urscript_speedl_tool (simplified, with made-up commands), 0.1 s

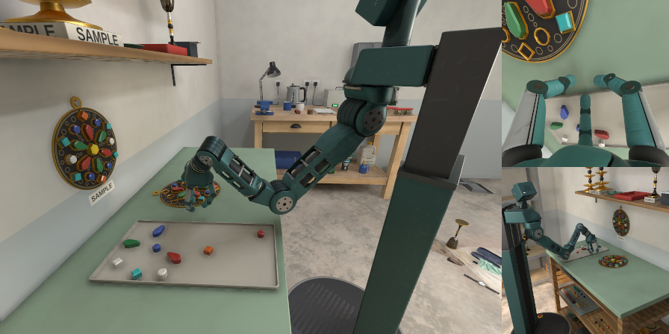R -185 423 656, -15 98 9, 64 17 -75, 33, tips 0 -25 153, 21 12 153, -21 12 153. Base. Camera 478, 0 40 92, 100 0 0

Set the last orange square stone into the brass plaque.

speedl(in_tool([-0.122, 0.238, -0.040, 0.20, -0.13, -0.79]), a=5)
rq_move(198)
set_thumb([0.000, 0.000, 0.000])
set_index([0.000, 0.000, 0.000])
set_middle([0.000, 0.000, 0.000])
set_base([0.000, 0.000, 0.00])
